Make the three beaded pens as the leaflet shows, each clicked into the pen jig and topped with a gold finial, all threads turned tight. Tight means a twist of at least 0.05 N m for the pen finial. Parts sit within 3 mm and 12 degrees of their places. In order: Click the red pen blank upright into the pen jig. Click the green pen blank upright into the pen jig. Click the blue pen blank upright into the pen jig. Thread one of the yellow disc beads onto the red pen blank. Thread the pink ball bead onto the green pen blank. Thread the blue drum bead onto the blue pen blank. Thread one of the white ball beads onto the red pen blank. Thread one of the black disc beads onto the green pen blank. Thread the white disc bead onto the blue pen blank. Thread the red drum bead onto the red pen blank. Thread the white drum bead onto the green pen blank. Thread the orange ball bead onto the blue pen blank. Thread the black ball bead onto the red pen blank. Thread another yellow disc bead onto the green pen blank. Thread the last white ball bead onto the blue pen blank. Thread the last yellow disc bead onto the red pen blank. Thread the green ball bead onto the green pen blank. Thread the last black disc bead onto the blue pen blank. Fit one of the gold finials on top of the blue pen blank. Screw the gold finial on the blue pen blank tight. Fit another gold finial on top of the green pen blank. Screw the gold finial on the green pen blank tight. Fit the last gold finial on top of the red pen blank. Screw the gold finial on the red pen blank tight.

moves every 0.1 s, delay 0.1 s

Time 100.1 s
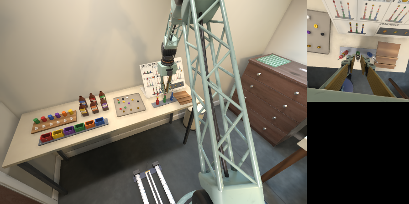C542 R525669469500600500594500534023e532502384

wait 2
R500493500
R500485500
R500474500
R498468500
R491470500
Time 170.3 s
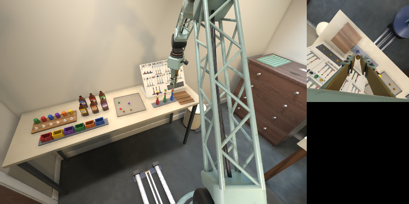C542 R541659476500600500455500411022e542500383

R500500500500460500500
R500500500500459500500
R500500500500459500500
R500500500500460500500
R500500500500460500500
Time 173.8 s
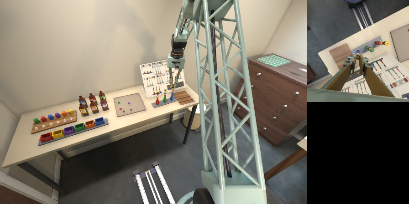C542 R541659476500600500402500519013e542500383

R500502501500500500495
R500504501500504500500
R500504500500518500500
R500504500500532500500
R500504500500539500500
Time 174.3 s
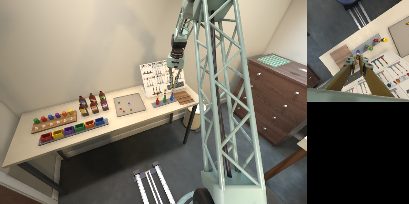C542 R541659476500600500407500536012e542501384

R500504500500541500500
R500504500500541500500
R500504500500541500500
R500504500500541500500
R500504500500541500500
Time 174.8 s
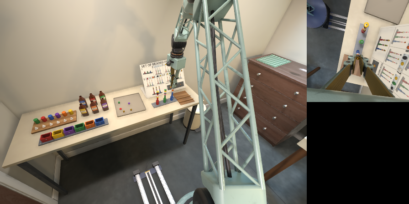C542 R541659476500600500457500590012e542500384

R500504500500541500500
R500504500500541500500
R501504500500541500500
R501504499500541500500
R500504499500541501500
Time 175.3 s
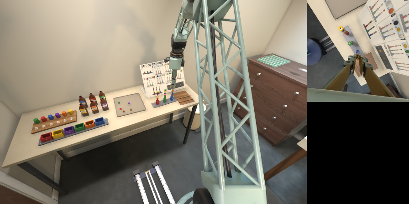C542 R541659476500600500531500595012e542500384

R500504499500541500500
R500504500499542500500
R500504499499542500500
R501504499500541500500
R500504499500541500500
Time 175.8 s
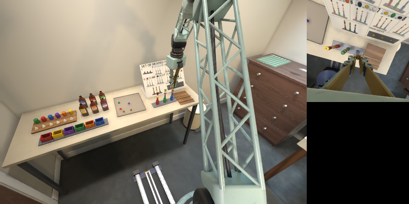C542 R541659476500600500588500547012e542501384

R500504499500541500500
R500504499499541501500
R500504499500541501500
R500504499500541500500
R500504499499541500500
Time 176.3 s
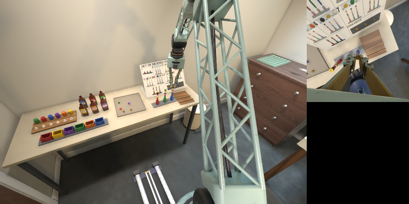C542 R541659476500600501596500473012e542500384

R500504499499541500500
R500504499500542500500
R499504499500542500500
R499504499500541500500
R500504499500541501500
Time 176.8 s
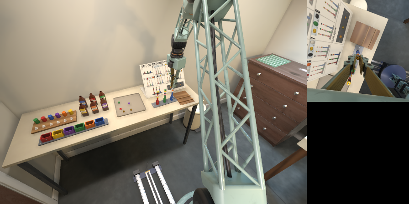C542 R541659476500600500550500413012e542501384

R500504499500541501500
R500504500499541500500
R499504500499541500500
R499504499500541500500
R499504499500541500500
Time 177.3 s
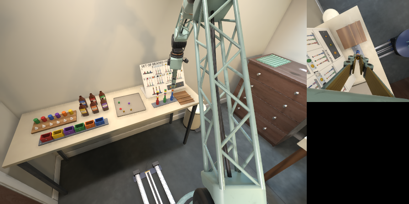C542 R541659476500600500484500401012e542501384

R499504500500541500500
R499504500500541500500
R500504500500542500500
R500504500500541501500
R500504500500536501500
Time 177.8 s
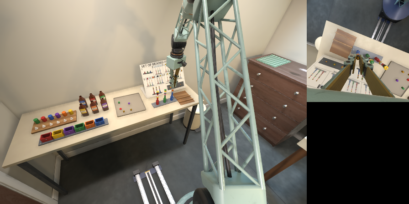C542 R541659476500600500416500446012e542501384

R499504500500529500500
R499504500500516500500
R500504500500506500500
R500504500
hold
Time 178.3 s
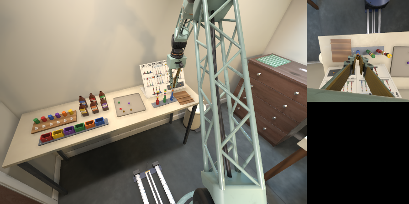C542 R541659476500600500402500478012e542501384

R500500500
hold
hold
hold
R500500500500500500510
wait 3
R500500500500499500500
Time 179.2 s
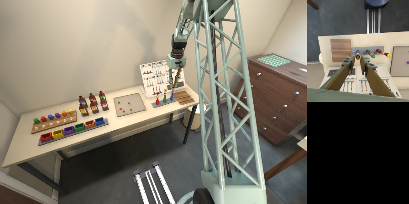C542 R541659476500600500402500478023e542500384

R500500500500487500500
R500500500500472500500
R500500500500462500500
R500500500500460500500
R500500500500460500500
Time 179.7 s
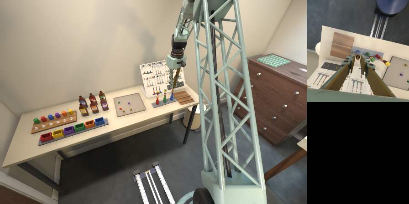C542 R541659476500600500412500452023e542500384

R500500500500459500500
R500500500500459500500
R500500500500460500500
R500500500500460500500
R500500500500460500500
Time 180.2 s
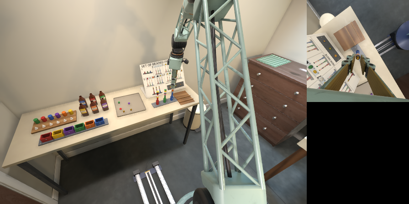C542 R541659476500600500470500405023e542500384

R500500500500460500500
R500500500500460500500
R500500500500460500500
R500500500500459500500
R500500500500459500500
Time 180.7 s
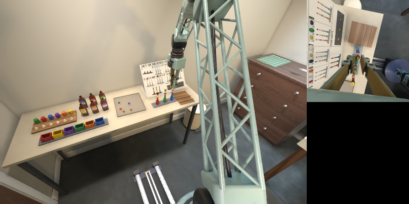C542 R541659476500600500551500414023e542500384

R500500500500460500500
R500500500500460500500
R500500500500460500500
R500500500500460500500
R500500500500459500500
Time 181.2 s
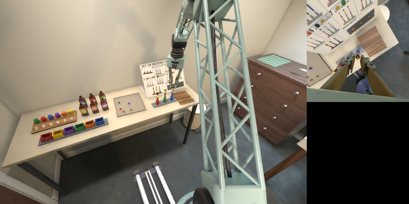C542 R541659476500600500596500473023e542500384

R500500500500459500500
R500500500500460500500
R500500500500460500500
R500500500500460500500
R500500500500460500500
